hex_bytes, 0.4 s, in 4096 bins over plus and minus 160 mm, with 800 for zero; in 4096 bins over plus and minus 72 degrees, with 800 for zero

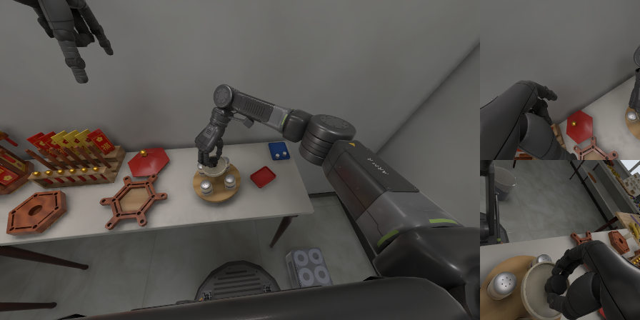R -95 484 392, 0 100 0, -68 0 -73, 24, tips 15 27 124, 24 66 125, 7 66 126, -10 43 55, -22 42 50. L -265 130 340, 0 100 0, 10 0 -99, 72, tips 15 12 123, 15 -105 124, 6 -43 74, -10 -40 66, -21 -39 60. Base. Head -6 50. Camera 654, 0 78 63, 100 0 0

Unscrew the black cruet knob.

7FE7FB8098077F8973B9B80A73E83381384A81380B87682A8008008008008008007FF8047FF80080080040A800800800800800800800800800800800800800800800800800800800800
